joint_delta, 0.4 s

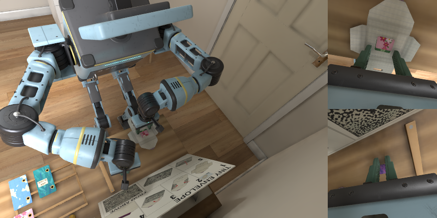R joints 135 32 -108 92 -83 76 -112, 570 -166 12, 1 0 -100, -18 -98 0, 14. L joints 131 13 -98 106 -87 81 -88, 433 -9 19, 0 0 -100, 0 -100 0, 50. Torso joints 269. Base. Camera 773 -260 839, -40 40 -83, 50 85 17

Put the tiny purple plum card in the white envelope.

R518531485629484484594500 L530608520576527525467500 B500500500
